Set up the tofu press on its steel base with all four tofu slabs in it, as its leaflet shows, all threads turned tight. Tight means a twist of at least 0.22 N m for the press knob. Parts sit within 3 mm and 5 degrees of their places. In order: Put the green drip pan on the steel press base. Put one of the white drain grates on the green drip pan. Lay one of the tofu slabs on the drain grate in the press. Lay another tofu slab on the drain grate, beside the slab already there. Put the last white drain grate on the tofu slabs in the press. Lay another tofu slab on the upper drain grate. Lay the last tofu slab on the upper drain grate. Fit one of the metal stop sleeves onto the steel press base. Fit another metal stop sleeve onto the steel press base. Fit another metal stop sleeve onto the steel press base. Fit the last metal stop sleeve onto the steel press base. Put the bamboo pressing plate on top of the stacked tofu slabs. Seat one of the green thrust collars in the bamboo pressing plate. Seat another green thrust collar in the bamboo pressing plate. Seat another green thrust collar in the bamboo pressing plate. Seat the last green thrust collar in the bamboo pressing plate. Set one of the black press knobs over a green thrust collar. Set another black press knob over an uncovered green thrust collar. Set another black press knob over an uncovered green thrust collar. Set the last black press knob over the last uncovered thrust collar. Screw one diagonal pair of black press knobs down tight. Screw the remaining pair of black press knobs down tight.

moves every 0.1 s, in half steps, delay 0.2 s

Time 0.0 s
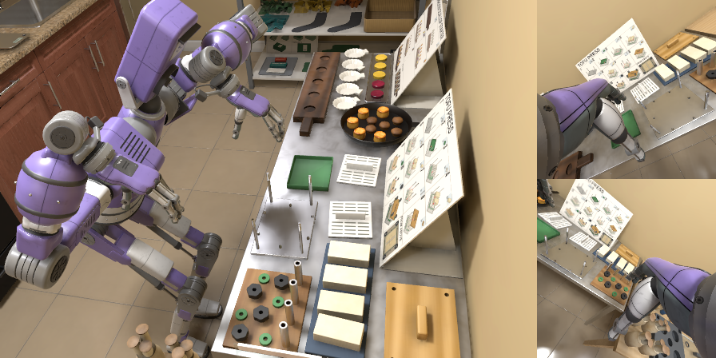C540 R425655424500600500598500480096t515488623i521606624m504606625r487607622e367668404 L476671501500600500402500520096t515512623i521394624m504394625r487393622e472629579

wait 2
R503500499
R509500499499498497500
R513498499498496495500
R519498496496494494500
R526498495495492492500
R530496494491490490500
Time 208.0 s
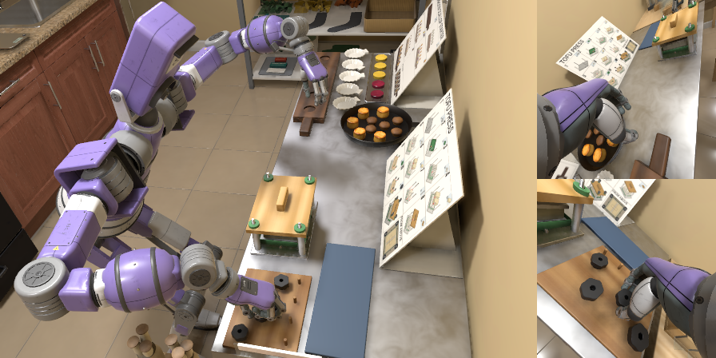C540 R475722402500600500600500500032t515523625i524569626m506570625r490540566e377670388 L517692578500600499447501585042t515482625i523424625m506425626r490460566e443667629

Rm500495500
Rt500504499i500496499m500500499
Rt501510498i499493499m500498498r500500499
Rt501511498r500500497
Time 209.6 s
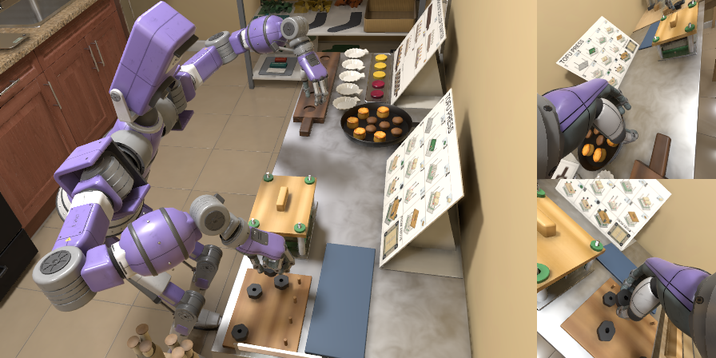C540 R484702426500600500600500500029t515523624i524567626m507568625r490541557e394660388 L517692578500600499447501585042t515482625i523424625m506425626r490460566e443667629

R538450596t502515497r499501499
R540460597
R540470601e587452547
R539482603e586456555
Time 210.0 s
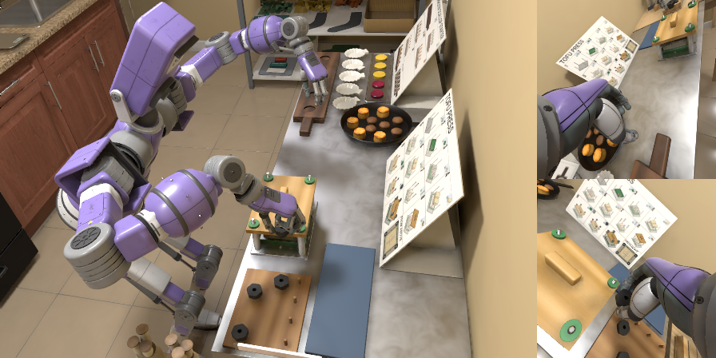C540 R492692445500600500600500500029t515523624i524567626m507568625r489543556e412651394 L517692578500600499447501585042t515482625i523424625m506425626r490460566e443667629

R540488606e584462560
R542496607
R542500607
R539506603
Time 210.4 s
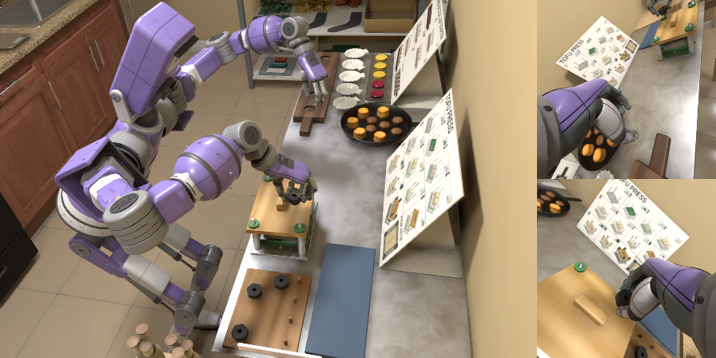C540 R500690467500600500600500500029t515523624i524567626m507568625r489543556e430643407 L517692578500600499447501585042t515482625i523424625m506425626r490460566e443667629

R536508595
R530512578e550492564
R521514555
R511510528
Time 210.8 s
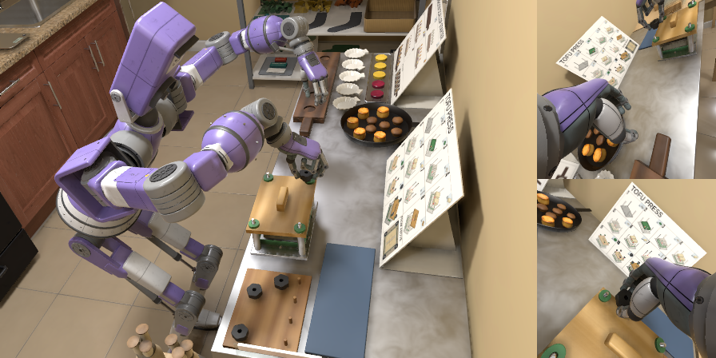C540 R508691487499600500600501500029t515523624i524567626m507568625r489543556e444641422 L517692578500600499447501585042t515482625i523424625m506425626r490460566e443667629

Rt503515497i498490497
R500500500
hold
hold
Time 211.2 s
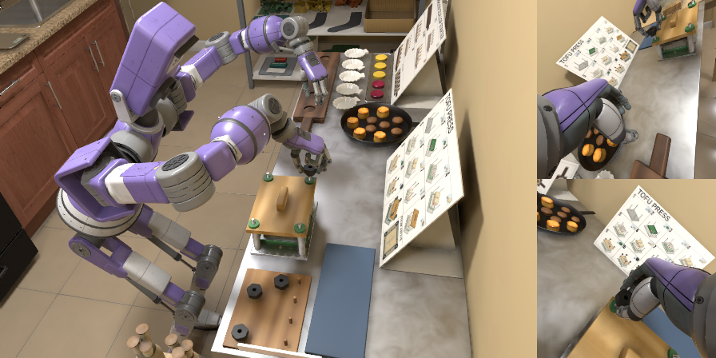C540 R509693491500600500600500500029t515523625i524566626m507567625r489543556e446641425 L517692578500600499447501585042t515482625i523424625m506425626r490460566e443667629

hold
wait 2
R498504499
R496506499500502500500
R498508499500514500500
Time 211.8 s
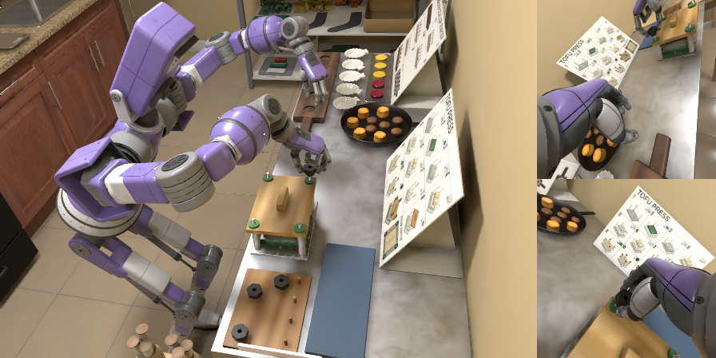C540 R509693491500600500600500500029t516523625i524566626m507567625r489543556e446641425 L517692578500600499447501585042t515482625i523424625m506425626r490460566e443667629

R500508500500528500500
R499508502500534500500
R499510502500536500500
R500510500500536500500
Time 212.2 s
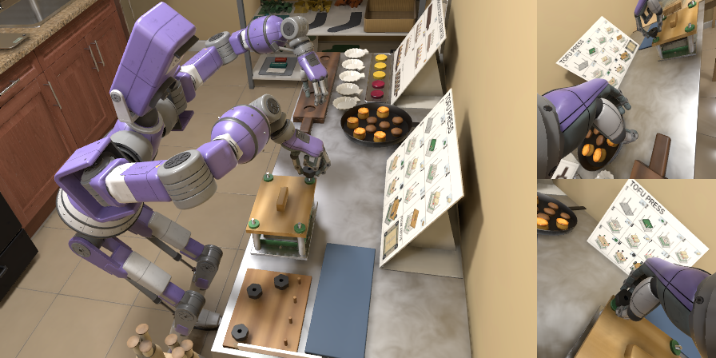C540 R509695491500600500599500484029t516523625i524566626m507567625r489543556e447640428 L517692578500600499447501585042t515482625i523424625m506425626r490460566e443667629

R500508500498534499500
R500504500498522499500
hold
hold
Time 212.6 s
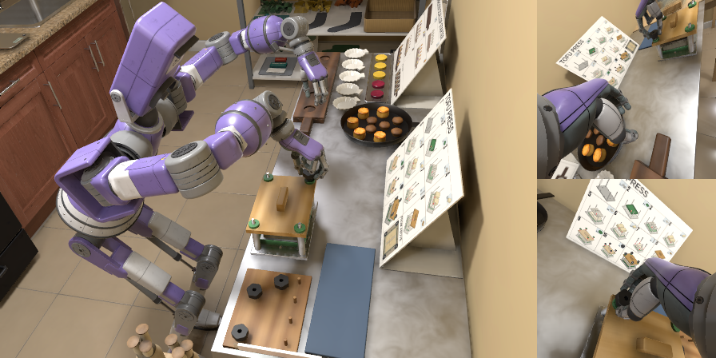C540 R509696491500600500593500462029t515523625i524566626m507567625r489543556e450639433 L517692578500600499447501585042t515482625i523424625m506425626r490460566e443667629

R500500500500502500500t501512498i499493498m500497499
Rt500504500i500498500m500499500
Rt500499500i500501500m500501500
R500502500500498500500t501499500i500501500m500501500
Rt501498500i500502500m500502500
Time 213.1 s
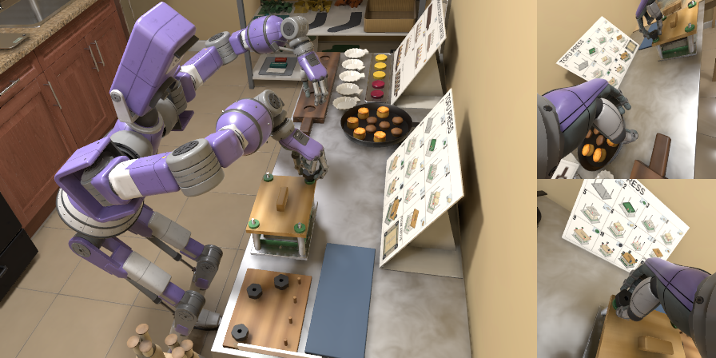C540 R509696491500600500592500461031t514522625i524567626m507568625r489543556e450639434 L517692578500600499447501585042t515482625i523424625m506425626r490460566e443667629

R499496497t501498500i500502500m500502500
R496474494t500495500i500507500m500506500r500499502
R491454484500502500500i500508500m500506500r500499505
R475460454500508500500t500498500r501499505
